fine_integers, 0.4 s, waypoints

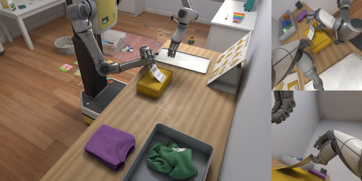R 563 -151 924, 60 -74 -30, 8 -31 95, 33, tips 14 25 134, 26 74 135, 7 74 135, -11 44 71. L 628 80 940, 0 28 -96, 1 96 28, 104, tips 6 39 115, 25 -142 112, 6 -143 112, -11 -143 108. Base. Camera 963 -1081 1633, -36 64 -68, 87 49 0
56274,-15090,92446,18382,5134,5547,3294,1430,2471,13427,2564,7355,13520,683,7415,13509,-1074,4375,7115,62750,8007,94025,-103,-31087,-4370,10370,572,3921,11463,2530,-14210,11209,603,-14318,11194,-1145,-14295,10828,0,0,0

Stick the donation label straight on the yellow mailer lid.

55661,-15029,91054,18446,5306,5307,3207,1430,2571,13427,2538,7315,13518,685,7418,13505,-1076,4387,7086,62746,7997,94008,-102,-31089,-4381,10370,588,3907,11444,2525,-14195,11220,604,-14320,11187,-1147,-14287,10830,1,11,-2
